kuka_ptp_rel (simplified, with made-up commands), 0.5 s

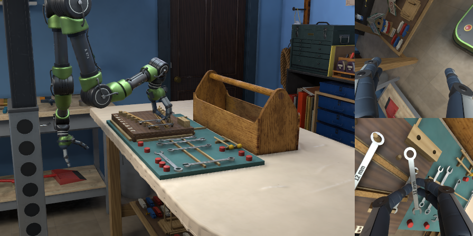R joints -21 8 103 20 -110 78, 509 -72 1064, 31 -24 -92, 55 -75 38, 5, tips 0 -11 145, 12 11 147, -12 12 146. L joints 87 -5 59 -3 -71 -63, 161 452 744, 54 2 -84, -74 -47 -49, 126, tips 0 75 145, 12 -74 147, -12 -74 147. Torso joints 833. Base. Camera -150 -1919 1528, 35 91 -23, 93 -36 0

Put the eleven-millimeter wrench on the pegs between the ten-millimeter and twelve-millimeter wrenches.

R: PTP_REL {A1 0.09, A2 0.35, A3 -1.51, A4 7.37, A5 11.34, A6 26.37}
R: GRIP(0.0)
